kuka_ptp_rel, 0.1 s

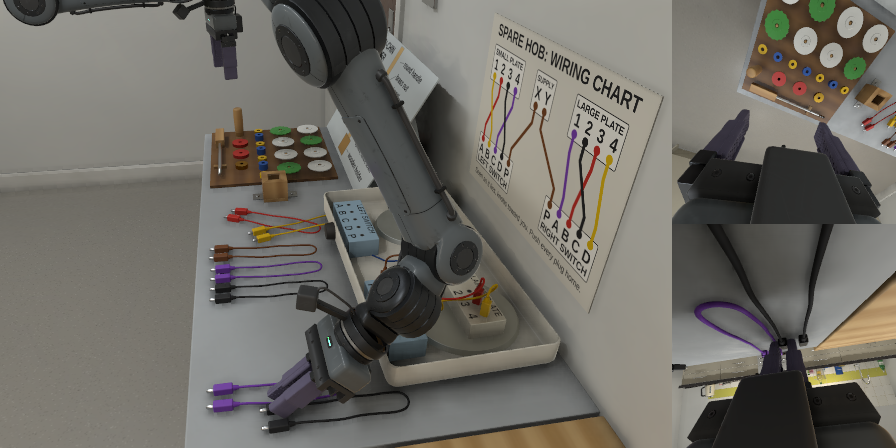R joints 33 49 -107 38 -70 24 91, 70 -558 21, -72 16 -68, -21 -98 -1, 11. L joints -38 7 -6 140 9 -101 0, 214 239 215, 0 0 -100, 0 -100 0, 94. Torso joints 786. Base. Camera -61 -1012 589, 35 77 -54, 91 -40 1

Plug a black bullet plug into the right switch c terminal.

R: PTP_REL {A1 -0.08, A2 5.65, A3 3.94, A4 8.72, A5 1.20, A6 -5.09, A7 2.86}
R: GRIP(0.0)
L: PTP_REL {A1 -0.05, A2 0.05, A3 -0.24, A4 -0.05, A5 -0.07, A6 0.11, A7 0.28}
